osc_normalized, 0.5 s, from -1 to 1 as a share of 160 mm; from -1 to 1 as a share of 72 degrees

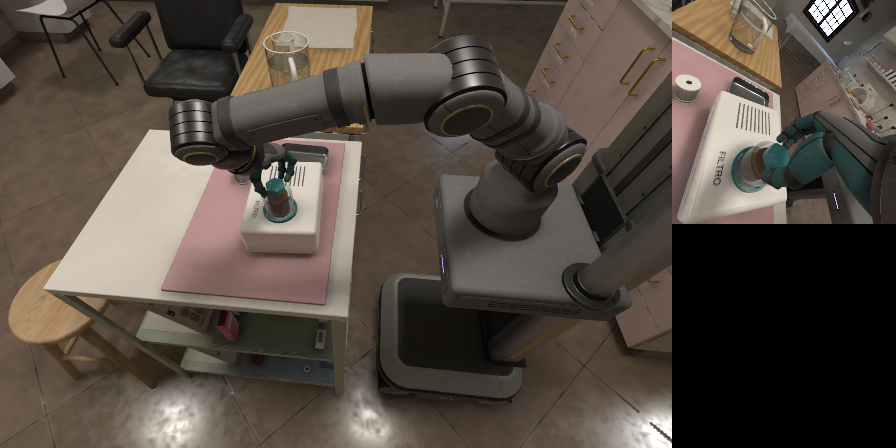R 508 51 168, 1 -1 -100, -53 -85 0, 39, tips 13 13 104, 20 65 105, 6 66 105. Base. Camera 346 464 619, 7 -59 -80, -99 -10 -1

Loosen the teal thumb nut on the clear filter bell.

[0.000, -0.003, -0.002, -0.003, 0.001, -0.185, 0.02, 0.000, 0.000, 0.000, 0.000, 0.000, 0.000, 0.000, 0.000, 0.000, 0.000, 0.000, 0.000]
